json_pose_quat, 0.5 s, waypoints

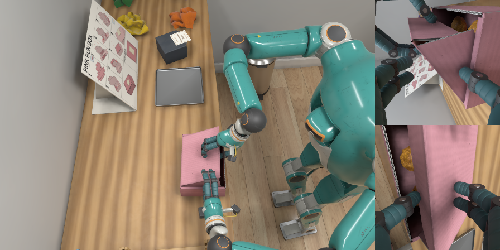R 509 19 119, 48 -8 -87, 86 -15 49, 43, tips 0 -31 146, 12 29 146, -12 29 147. L 552 116 120, -1 -96 -27, 15 26 -95, 61, tips 0 38 144, 12 -40 146, -12 -40 147. Base. Camera 622 530 1115, -4 -54 -84, -99 15 -5
{"right": {"position": [0.509, 0.019, 0.119], "rotation": [0.192, 0.740, 0.624, 0.162], "gripper": 0.043, "thumb": [0.000, -0.031, 0.146], "index": [0.012, 0.029, 0.146], "middle": [-0.012, 0.029, 0.147]}, "left": {"position": [0.552, 0.116, 0.120], "rotation": [0.043, 0.065, 0.794, -0.604], "gripper": 0.061, "thumb": [0.000, 0.038, 0.144], "index": [0.012, -0.040, 0.146], "middle": [-0.012, -0.040, 0.147]}, "base": [0.000, 0.000, 0.000]}

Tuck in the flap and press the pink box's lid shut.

{"right": {"position": [0.509, 0.019, 0.105], "rotation": [0.206, 0.738, 0.620, 0.169], "gripper": 0.041, "thumb": [0.000, -0.030, 0.145], "index": [0.012, 0.028, 0.147], "middle": [-0.012, 0.029, 0.146]}, "left": {"position": [0.553, 0.119, 0.104], "rotation": [0.039, 0.054, 0.800, -0.596], "gripper": 0.099, "thumb": [0.000, 0.075, 0.139], "middle": [-0.012, -0.041, 0.147]}}
